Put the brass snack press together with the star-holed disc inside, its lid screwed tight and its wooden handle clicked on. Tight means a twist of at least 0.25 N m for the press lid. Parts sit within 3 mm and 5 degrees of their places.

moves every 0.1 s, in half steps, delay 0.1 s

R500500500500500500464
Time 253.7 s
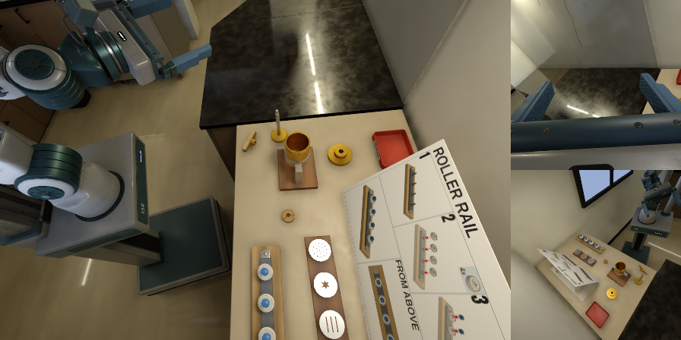C562 R461557354574516565557537426110e336517308

R508514486499502503500
R521536465498506505500
R537560438495510508500
R550576420492514514500
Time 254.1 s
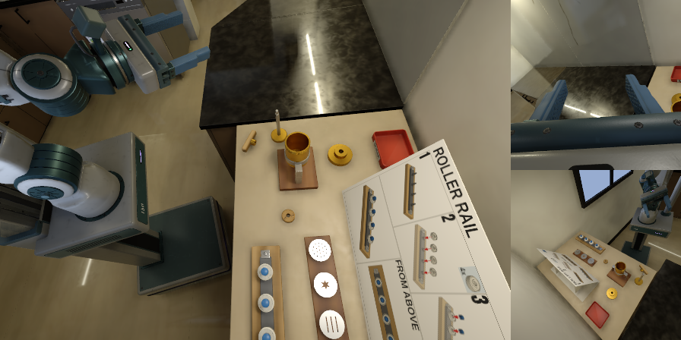C562 R464562350576519563554537424074e338516308

R553586412489518517500
R554590410487520517500
R554590408486522520500
R553590406486522520500
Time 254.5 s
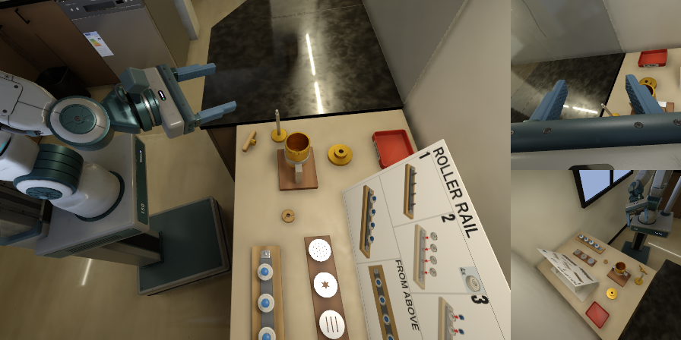C562 R474579332580532552540536416074e352514311

R551590407487524522500
R552590409487524522500
R552590409485526523500
R551590407483526523500
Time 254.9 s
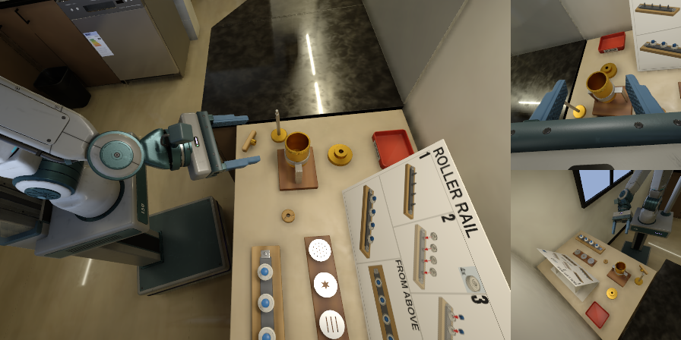C562 R485597314581548535521533408074e369515312

R549590407483526523500
R549590407485526523500
R549590407485526523500
R549590407485526523500
